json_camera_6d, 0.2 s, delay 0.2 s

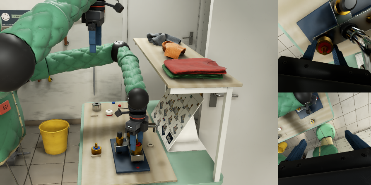R -151 -165 1062, -3 94 35, -3 34 -94, 110. L -11 221 1282, -3 94 34, 51 -28 81, 45. Camera 1593, 3 -94 -35
{"right": {"position": [-0.151, -0.165, 1.062], "rotation": [0.999, 0.042, -0.015, -0.029, 0.344, -0.938], "gripper": 0.110}, "left": {"position": [-0.011, 0.221, 1.282], "rotation": [-0.857, -0.200, 0.475, 0.515, -0.278, 0.811], "gripper": 0.045}}

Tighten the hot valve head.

{"right": {"position": [-0.152, -0.165, 1.062], "rotation": [0.999, 0.043, -0.015, -0.028, 0.343, -0.939], "gripper": 0.110}, "left": {"position": [-0.011, 0.221, 1.283], "rotation": [-0.687, -0.274, 0.673, 0.726, -0.215, 0.653], "gripper": 0.060}}
